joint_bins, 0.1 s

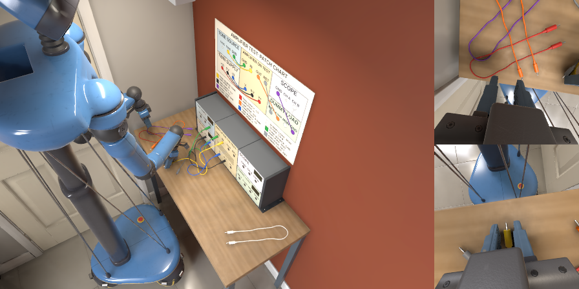R joints -39 9 73 14 -101 -142, 308 39 18, -39 -1 -92, -3 100 0, 25. L joints 12 -22 132 2 -102 -12, 315 258 152, 14 0 -99, -1 -100 0, 30. Torso joints 827. Base. Camera 19 -981 1318, 35 57 -74, 85 -52 0

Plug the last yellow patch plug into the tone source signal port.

129 131 124 128 129 127 68 128 128 128 128 128 128 82 128 128 128 128
